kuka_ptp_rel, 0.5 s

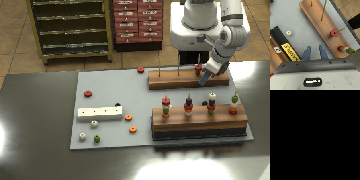R joints -7 28 113 -23 54 -42, 506 -13 993, -16 -33 -93, -91 42 0, 30. Torso joints 554. Camera 1651 -162 1930, -75 -7 -65, -6 100 -4

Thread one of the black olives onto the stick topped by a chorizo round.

PTP_REL {A1 -1.17, A2 1.74, A3 -0.85, A4 -6.21, A5 -6.25, A6 -13.26}
